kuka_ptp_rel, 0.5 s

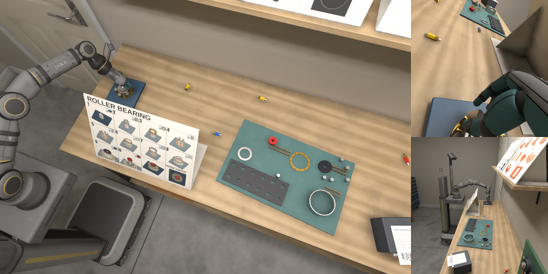R joints -10 59 -33 53 -11 73 119, 605 -163 940, 25 -10 -96, -47 -88 -3, 14, tips 12 20 105, 13 57 106, 6 37 62. Torso joints 544. Base. Camera 170 -740 1871, 32 18 -93, 36 -93 -5

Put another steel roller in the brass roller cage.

PTP_REL {A1 -3.54, A2 -3.16, A3 -2.04, A4 7.57, A5 0.67, A6 -4.70, A7 8.83}
GRIP(13.6)
